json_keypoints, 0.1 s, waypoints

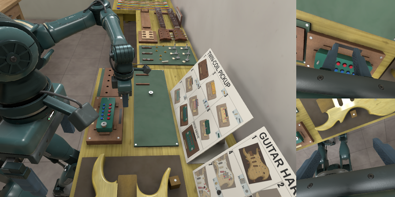R 364 -220 1163, 0 0 -100, 0 -100 0, 110. L 421 153 948, 0 0 -100, 20 -98 0, 31. Base. Camera 525 -386 1471, -2 73 -68, 100 7 5
{"right": {"points": [364.2, -219.8, 1282.9, 364.2, -154.7, 1163.0, 364.2, -284.7, 1162.9]}, "left": {"points": [420.2, 152.7, 1068.0, 425.8, 128.3, 947.9, 415.4, 177.8, 948.0]}, "base": [0.0, 0.0, 0.000]}

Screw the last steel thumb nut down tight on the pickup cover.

{"right": {"points": [364.4, -219.2, 1282.9, 364.4, -154.2, 1163.0, 364.4, -284.2, 1162.9]}, "left": {"points": [447.2, 196.0, 1069.0, 464.8, 177.8, 949.0, 430.9, 215.3, 949.0]}, "base": [-0.4, 0.4, 0.000]}
